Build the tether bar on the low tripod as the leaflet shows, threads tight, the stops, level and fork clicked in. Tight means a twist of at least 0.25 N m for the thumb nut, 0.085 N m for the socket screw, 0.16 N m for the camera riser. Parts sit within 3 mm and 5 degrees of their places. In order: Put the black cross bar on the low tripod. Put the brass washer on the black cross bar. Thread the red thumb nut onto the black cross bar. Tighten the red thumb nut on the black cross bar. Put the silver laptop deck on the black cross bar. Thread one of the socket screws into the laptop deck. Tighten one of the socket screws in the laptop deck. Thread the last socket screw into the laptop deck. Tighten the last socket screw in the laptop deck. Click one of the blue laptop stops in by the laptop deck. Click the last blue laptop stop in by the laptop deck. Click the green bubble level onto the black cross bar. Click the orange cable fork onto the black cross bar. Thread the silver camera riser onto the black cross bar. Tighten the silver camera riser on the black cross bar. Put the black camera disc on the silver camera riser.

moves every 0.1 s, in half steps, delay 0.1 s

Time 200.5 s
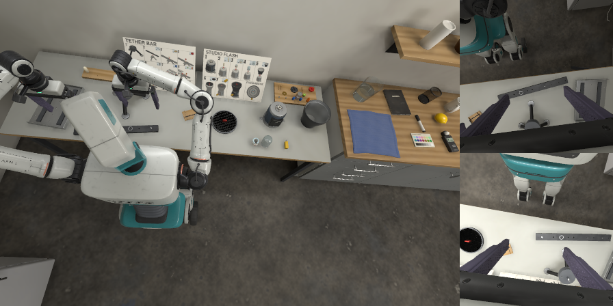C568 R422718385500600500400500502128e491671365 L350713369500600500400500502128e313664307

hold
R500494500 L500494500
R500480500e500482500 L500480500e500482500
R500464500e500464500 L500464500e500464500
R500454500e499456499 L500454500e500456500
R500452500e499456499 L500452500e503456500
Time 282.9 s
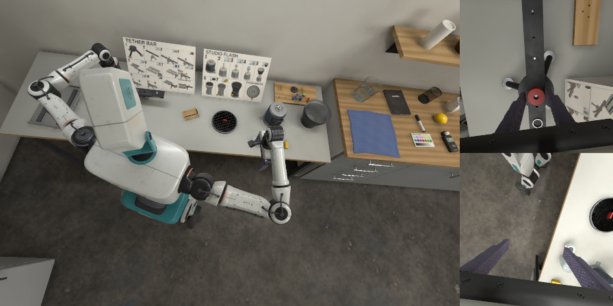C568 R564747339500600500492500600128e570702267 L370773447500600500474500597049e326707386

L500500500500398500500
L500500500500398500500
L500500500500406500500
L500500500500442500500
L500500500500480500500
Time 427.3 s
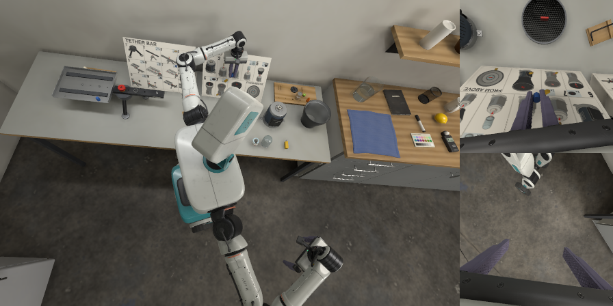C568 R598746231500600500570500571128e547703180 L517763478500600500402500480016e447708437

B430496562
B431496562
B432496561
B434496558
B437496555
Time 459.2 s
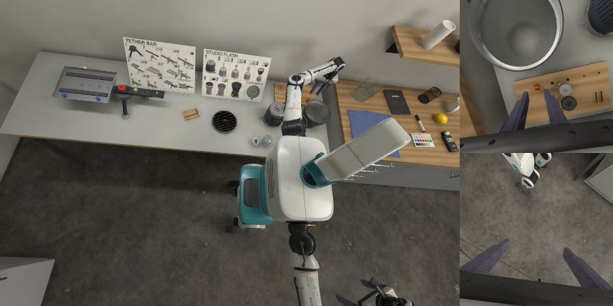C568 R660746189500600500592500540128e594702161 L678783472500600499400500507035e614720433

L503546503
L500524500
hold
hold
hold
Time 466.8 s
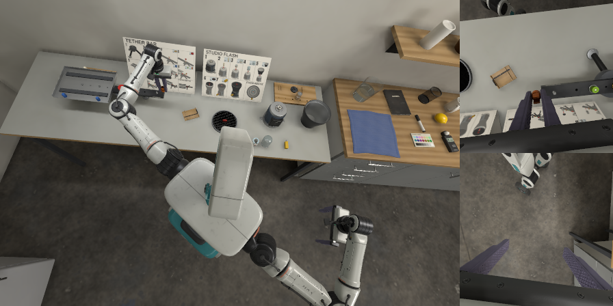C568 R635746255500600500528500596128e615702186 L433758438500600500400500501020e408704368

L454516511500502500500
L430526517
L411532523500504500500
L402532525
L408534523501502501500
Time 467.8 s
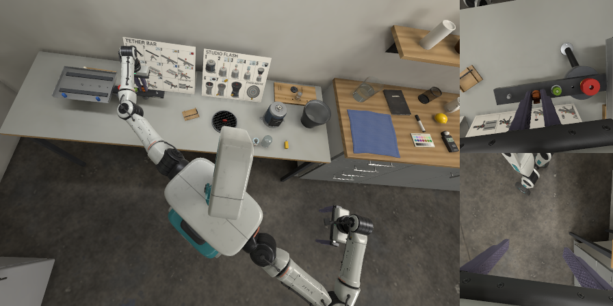C568 R635746255500600500528500596128e615702186 L402770446500600500400500504020e413712372

hold
hold
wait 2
L501498501
hold
hold
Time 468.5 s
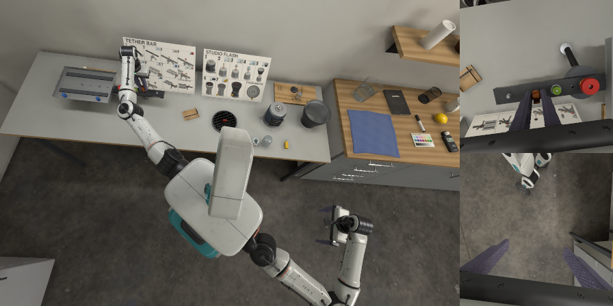C568 R635746255500600500528500596128e615702186 L402770446500600500400500504020e413712372

L500502500
hold
L500504500
L499512499
L499518499
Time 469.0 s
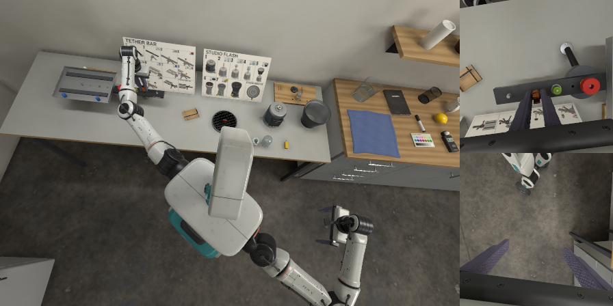C568 R635746255500600500528500596128e615702186 L402771446500600500400500504020e413712372

L497518500
L499516501
L501516501
L500516500
L500520500
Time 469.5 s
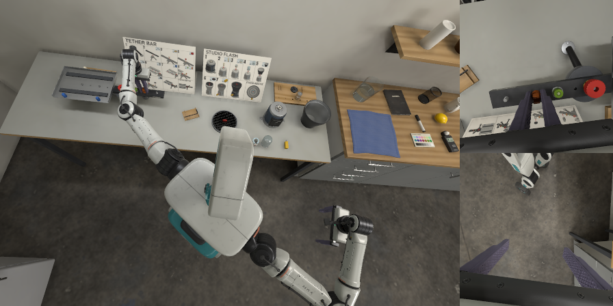C568 R635746255500600500528500596128e615702186 L402775446500600500400500504020e413713372

L500524500
hold
L500514500
L500500500
L500494500
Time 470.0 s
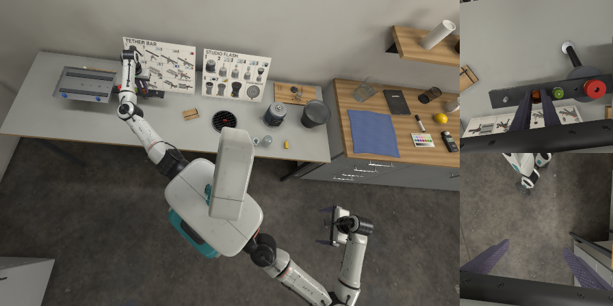C568 R635746255500600500528500596128e615702186 L402775446500600500400500504020e412713372

hold
L500492500
hold
hold
L500498500
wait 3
L500500500
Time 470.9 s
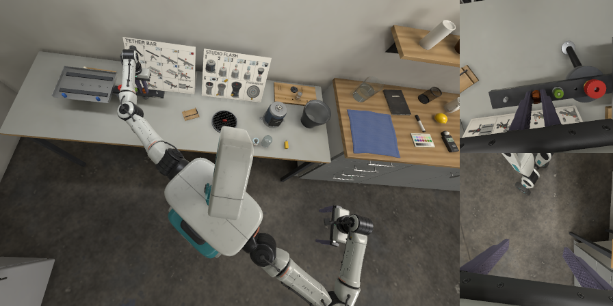C568 R635746255500600500528500596128e615702186 L402775446500600500400500504020e413713372

hold
hold
hold
L500500500500500500512
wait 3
L500494500
L500470500
L507448499
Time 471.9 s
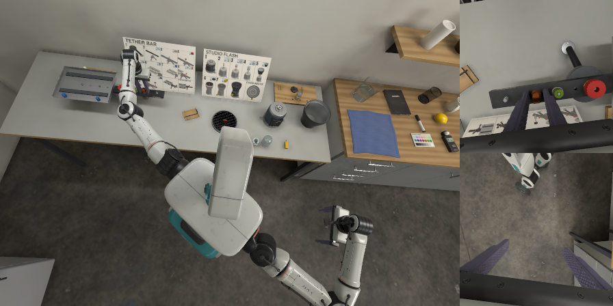C568 R635746255500600500528500596128e615702186 L402774446500600500400500504032e413712372

L530442495500494500500
L553452488500488500507
L576472480500484500500e470454476
L596492476500480500511e474442477
L605504471499478499500e485456486
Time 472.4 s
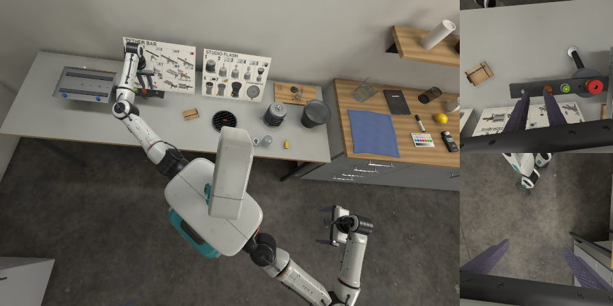C568 R635746255500600500528500596128e615702186 L415762443499600500400499494032e408703368

L605506471499478496516e495486497
L602504474499478496500
L594504476499480499500
L573502483499484499500
L550500490500490497500
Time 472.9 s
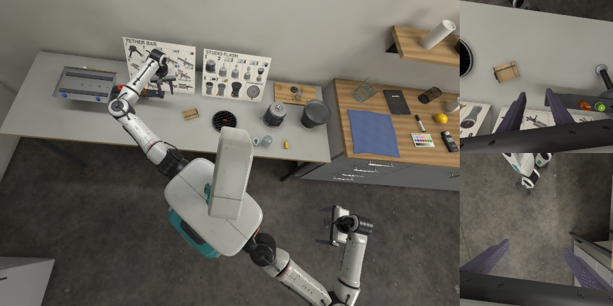C568 R635746255500600500528500596128e615702186 L440763436499600500403499476048e408704368

L524500494
L507500496500498500500
hold
hold
hold
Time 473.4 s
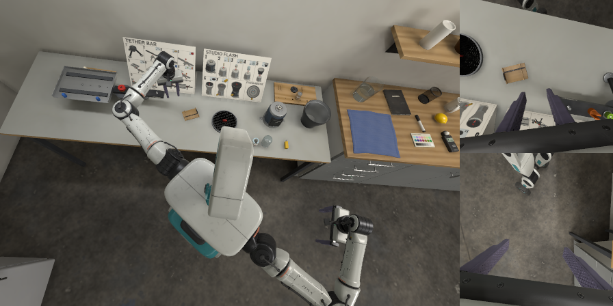C568 R635746255500600500528500596128e615702186 L446763434499600500404499471048e410708370

hold
L499502501
L497502500
hold
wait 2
B503500497
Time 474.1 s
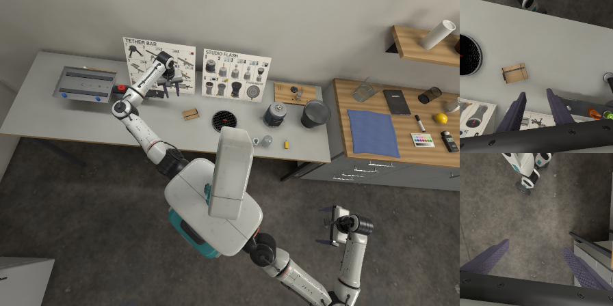C568 R635746255500600500528500596128e615702186 L446763434499600500404499471048e409708370

B511500489
B522500478
L505502503 B532499467
R503502500 B542498457
B550497448
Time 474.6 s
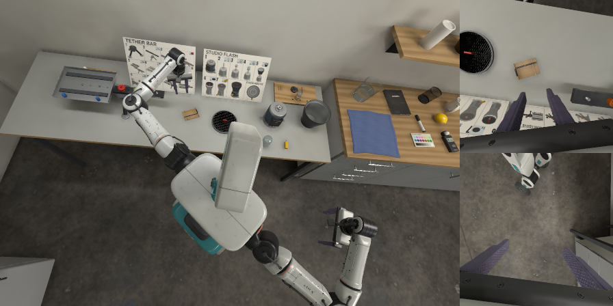C568 R641746252500600500535500594128e616702185 L467763446500600500402500479048e430708388

L503500500500500500500 B556497442
B561497437
L501500501 B564496434
B565496433
B565496433
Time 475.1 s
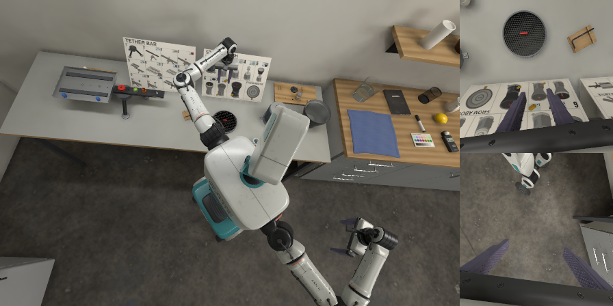C568 R657746242500600500554500584128e618702182 L528763468500600500400500500048e474709417

B562496435
R499500499 B558497440
B552497446
B545498454
B536499463
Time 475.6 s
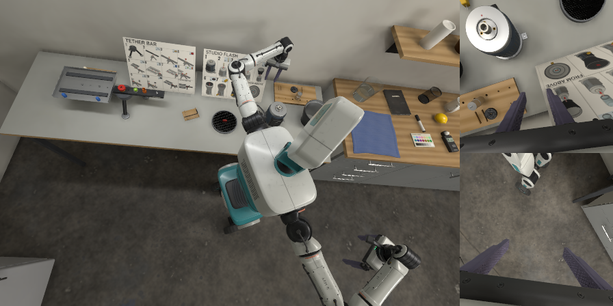C568 R672746228500600500572500569128e620702179 L601763478499600500403499524048e537709441

L497498500 B526499473
R499498501 B516499483
L494498500
R499500501
hold
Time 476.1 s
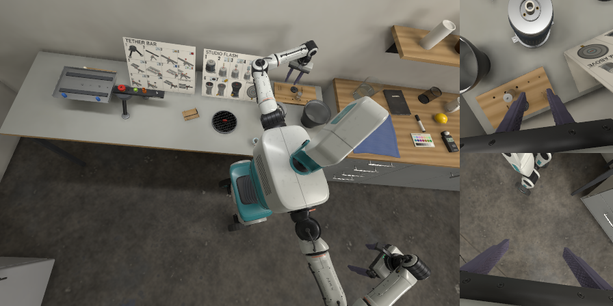C568 R678746221500600500578500562128e621702177 L629763477499600500405499532048e561708446

hold
hold
hold
hold
L516512500500488500500
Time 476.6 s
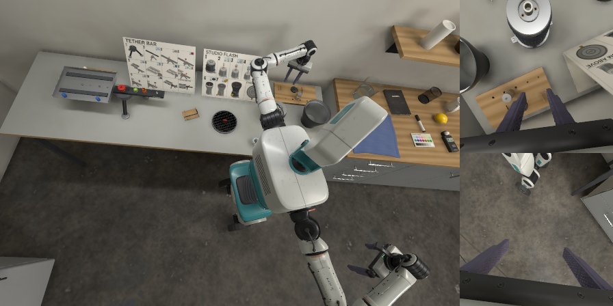C568 R677746221500600500578500562128e621702177 L628763477500600500405500532048e560707446

L535526501500474500500
L552540502500460500500
L565550501500450500500
L574556499500446500500
L575556500503444500500
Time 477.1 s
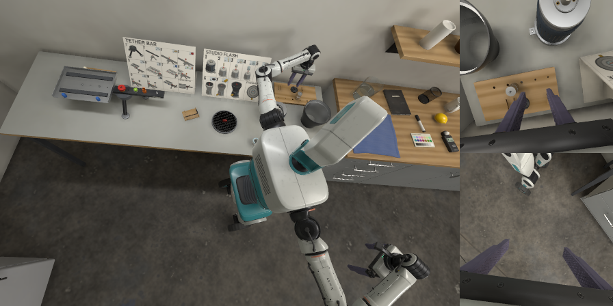C568 R677746221500600500578500562128e621702177 L640773477500600499400500499048e578724444

L572554500503444500500
L565550501501450499500
L548542503501464499500
L530530503501476499500
L513516502
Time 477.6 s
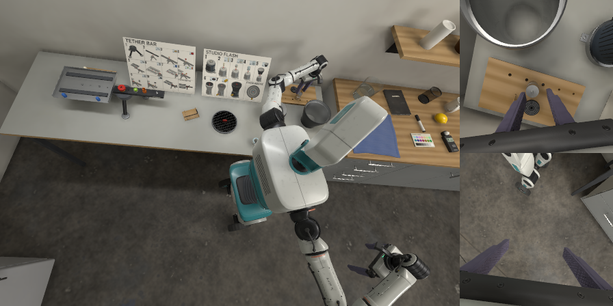C568 R677746221500600500578500562128e621702177 L657786476499600499410499457048e594730439

hold
L501500501
hold
hold
L500516500
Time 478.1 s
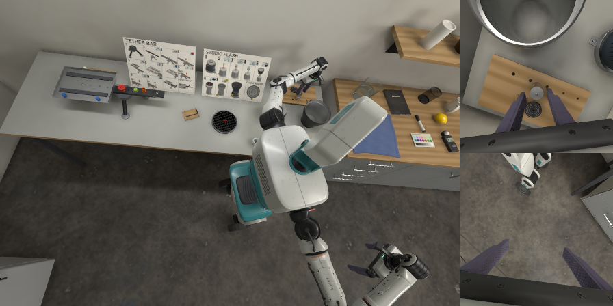C568 R677746221500600500578500562128e621702177 L658787476500600500411500454048e594731438

L497532500
L497542500
L500540500
L500538500
L500532500
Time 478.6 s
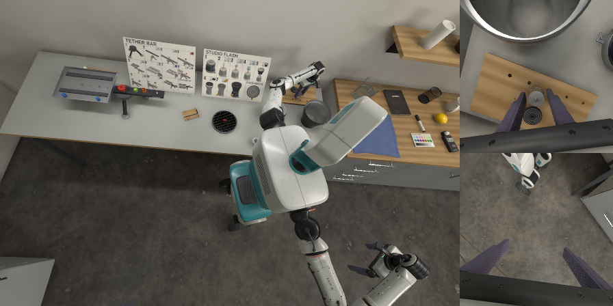C568 R677746221500600500578500562128e621702177 L658796477500600500411500454048e594733437

L500518500
L500506500501498501500
hold
L500500500500500500460
L500500500500500500460
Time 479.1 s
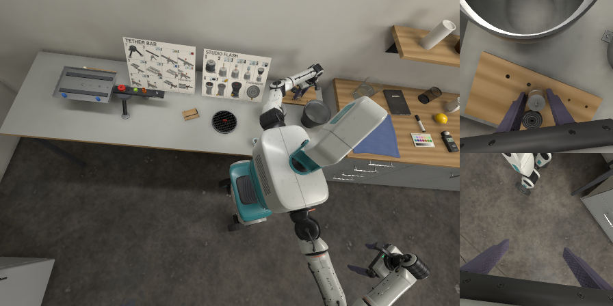C568 R677746221500600500578500562128e621702177 L658800476500600500411500454048e594735436

L500500500500500500460
L500500500500500500460
L500500500500500500490
L500500500500500500490
L500500500500500500490
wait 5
L500478500
L496456498500498500500
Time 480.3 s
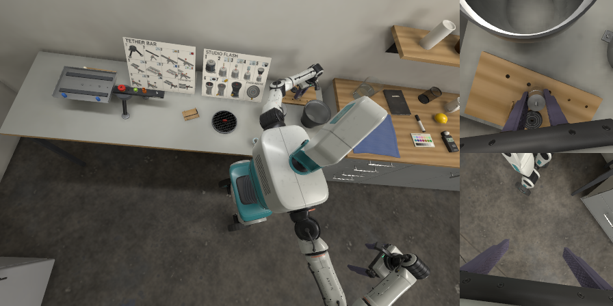C568 R677746221500600500578500562128e621702177 L658800477500600500411500454035e594735436

L481436493500490500500
L462426488500478500500
L446424484500470500500e435476523
L437428481497466500500e429468523
L437432481497466500500e429454523
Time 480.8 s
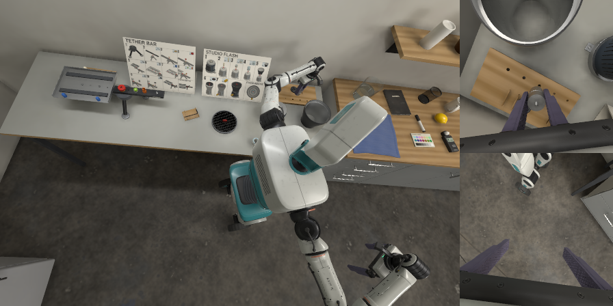C568 R677746221500600500578500562128e621702177 L650783474500600501419501441035e584731441

L444436483499468501500e432440520
L454450485499474501500e448446514
L468464488497482500500e463464506
L483482493e481480503
L494494500499498501500e496492501
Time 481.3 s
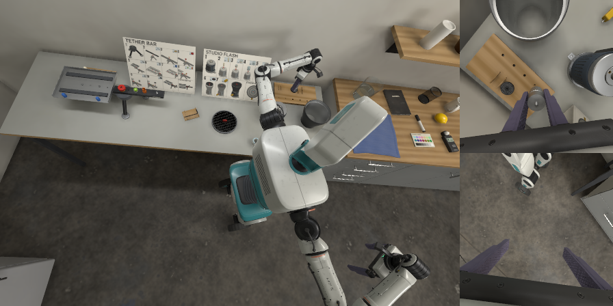C568 R677746221500600500578500562128e621702177 L636767470500600500437500422035e567717446

hold
hold
B499500501
B495500504
B486500510
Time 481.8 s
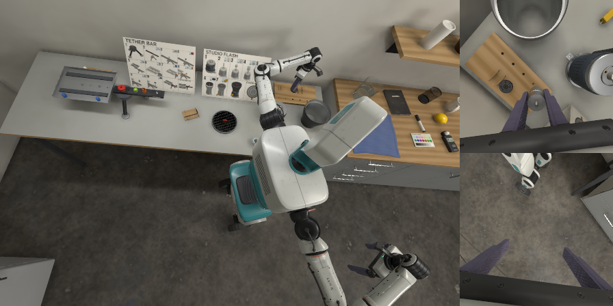C568 R677746222500600500578500562128e621702177 L635767470499600500438500422035e566717445

L499498499 B476500518
B467499525
L496498501 B459499532
R500500500 B451498538
L497498500 B444498542
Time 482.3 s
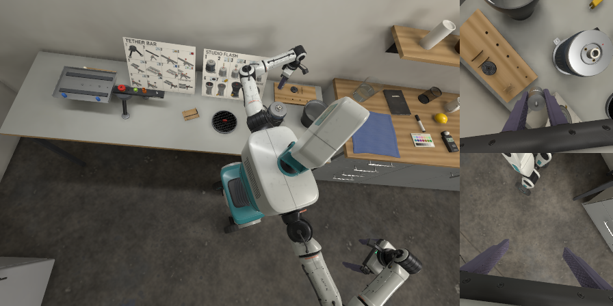C568 R670746226500600500573500568128e617702178 L609767471499600500444499417035e543717441

B440497546
B436497549
R500500500 L499498499500498500500 B434497551
B433497552
R500500500 B434497552
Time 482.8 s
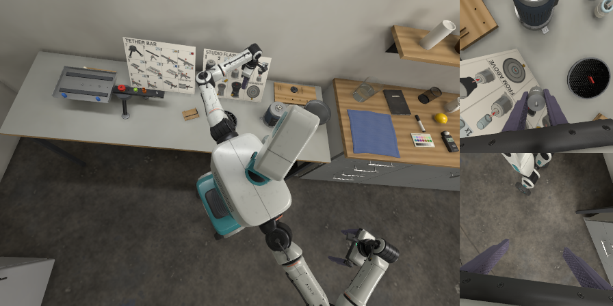C568 R648746235500600500558500581128e606702177 L540767463500600500462500407035e475716417

B435497550
B439497547
B444497543
B449498539
L503500500 B456499534
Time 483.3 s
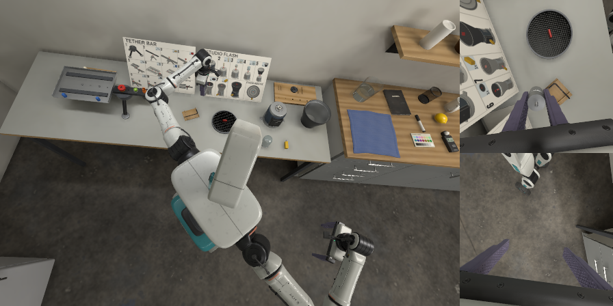C568 R628746239500600500542500591128e597702175 L480767443500600500480500402035e426716388

B465499528
B474499521
R503502500 L504500502 B483500513
R501502499 L504500502 B492500506
hold
